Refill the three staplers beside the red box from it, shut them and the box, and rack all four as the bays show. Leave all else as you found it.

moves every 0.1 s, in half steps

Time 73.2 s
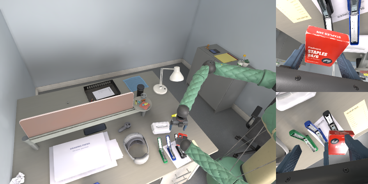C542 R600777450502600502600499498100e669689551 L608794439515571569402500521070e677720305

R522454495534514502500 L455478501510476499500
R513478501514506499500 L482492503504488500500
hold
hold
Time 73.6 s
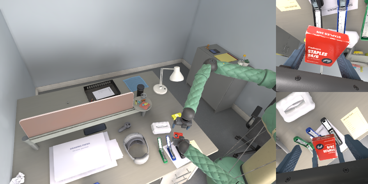C542 R603771449501599517600500491100e667683545 L602791438507567574400500509070e677721304

R502496501500500500500 L503496502500500500500
R502500501497500501462
R498512503486500501500
R491524511468500502500
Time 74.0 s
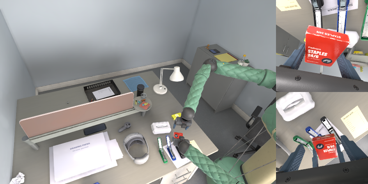C542 R602773449501599513600500491073e667685547 L602791438507567574400500509070e678721304

R484536518453500504500e531568565
R480544521443500505500
R479546520439500505500
R480542518440500506500
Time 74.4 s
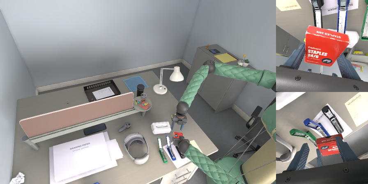C542 R598782453498597475600499491062e676700564 L602791439507567574400500509070e678721304

R482538515446502507500
R485530505456502506500e537582525
R493520496475500503500
R497510489
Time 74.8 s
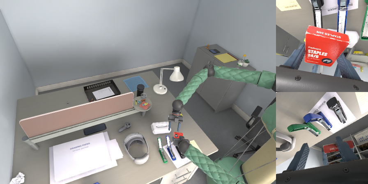C542 R595789454495585447600500491062e685715572 L602791439507567574400500509070e678721304

hold
R503498495
hold
hold
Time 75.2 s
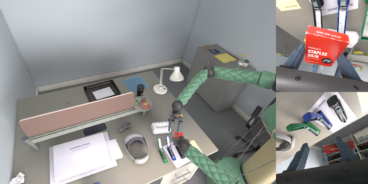C542 R594789453495584447600500491062e685716572 L602791439507567574400500509070e678721304

R502498497
R501500494
R500500493
R497498493
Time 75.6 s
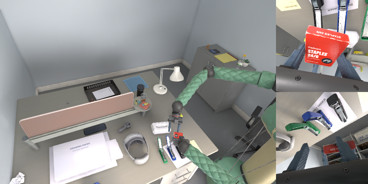C542 R594790452495584447600500491062e684716571 L602791438507567574400500509070e678721304

R493498496
R488498500
R487498502
R490498501500502500500
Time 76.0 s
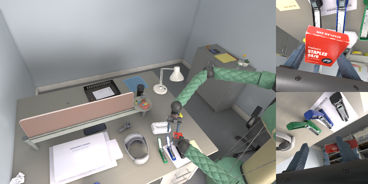C542 R592790451496584447600500491063e683717569 L601791438506567574400500508070e678720304

hold
hold
hold
R495494504511502502500
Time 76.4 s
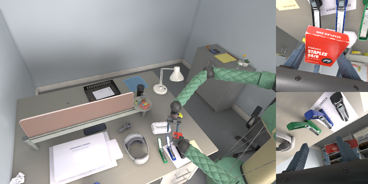C542 R592790452496585447600499492063e683717569 L601791438505567574400500507070e678720304

R495492509523502500500
R498490508535502500500e459452452
R498490508540502499500e455446442
R497486510543502498500e455450435
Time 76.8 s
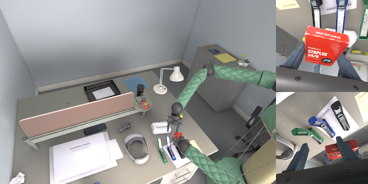C542 R592789453498596471600499492063e677706562 L601791438505567574400500507070e678720304

R497488510543504498500e455454428
R496488507539504498500e461462429
R496486507531502500500e469478439
R497488505516502500500
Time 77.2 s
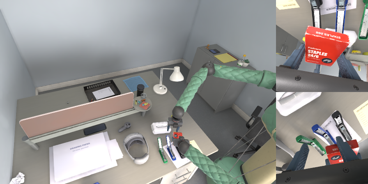C542 R592788454500600494600500491063e670697552 L601791438505566575400500507070e678721304

hold
hold
R497492505506500501500
R498492503512500500500
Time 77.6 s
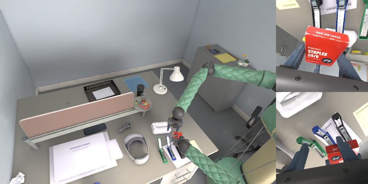C542 R592787454501600500600499492063e669696550 L601791438505567574400500507070e678721304

R496492502513502501500
R496490502513502501500
R498492503509502501500
R498494503503502502500
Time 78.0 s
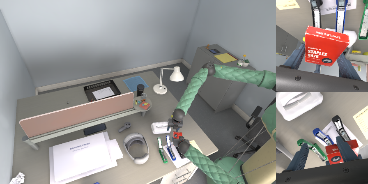C542 R592787454502600508600499491063e667694546 L601791438505567574400500507070e678721304

hold
hold
R497496501489500503500
R497498498479500504500
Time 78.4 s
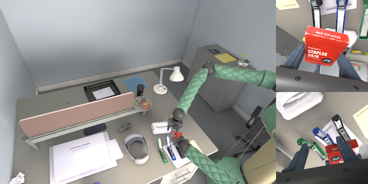C542 R592787454501600505600499491063e668694547 L601791438505567574400500507070e678720304

R497502501469502505500e516536531
R497502501464502506500
R497502501464502506500
R500502500466500505500
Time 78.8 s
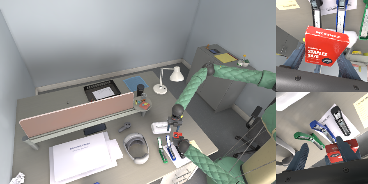C542 R592788453499598481600499491063e673701557 L601791438505567574400500507070e678720304

R504498500479500504500 L509498501
R509496501
R512496500
R514494504499502502500
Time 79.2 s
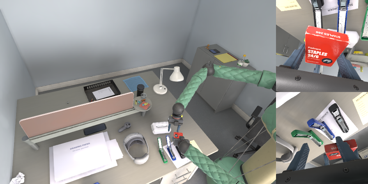C542 R594788453498596472600500491062e676705562 L602791438507567574400500509070e678721304

R511486513
R507480523
R505478526
R505478526e503492507
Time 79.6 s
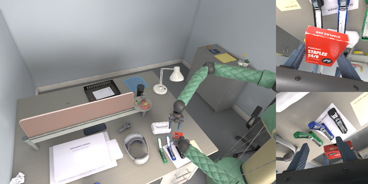C542 R595785457497596472600500490062e678703566 L602791439507567574400500509070e678721304

R505478526
R506476529
R519472542
R535468561503500499500
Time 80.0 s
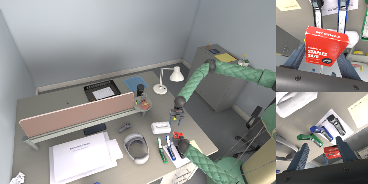C542 R597781464497596472600500490062e682700572 L602791438507567574400500509070e678721304

R559480576507500500500
R581492582507500500500e548486564 L504496505499502502500
R591500581508500498500 L512498514500510504500
R595500583510498499500 L523500528499522509500
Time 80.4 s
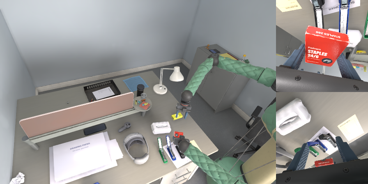C542 R615778483497597478600501490062e694695588 L603791441509567573401498515070e677721305

R596504581508498498500 L539504552499542518500
R596504581508500498500e564492560 L553506574498558527500e463522576
R596504581508500498500 L564508588500568531500e459520587
R598502581510500499500 L566506592504572533500e462524594
